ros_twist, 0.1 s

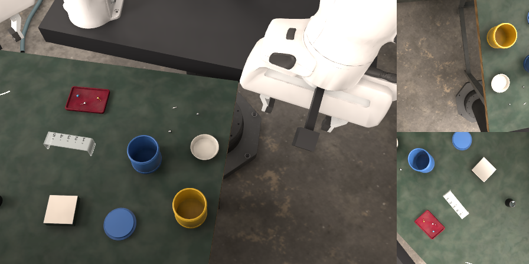R 541 -205 372, 11 12 -99, 84 -55 2, 80. L 503 276 317, 13 -13 -98, -3 -99 12, 80. Camera 835 228 841, -44 -15 -88, -27 96 -3

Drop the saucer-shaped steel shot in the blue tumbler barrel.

right_twist: {linear: {x: 0.000, y: -0.001, z: 0.000}, angular: {x: 0.00, y: 0.00, z: 0.00}}
right_gripper: {position: 0.080}
left_twist: {linear: {x: -0.053, y: -0.138, z: -0.111}, angular: {x: -0.05, y: -0.29, z: -0.40}}
left_gripper: {position: 0.040}
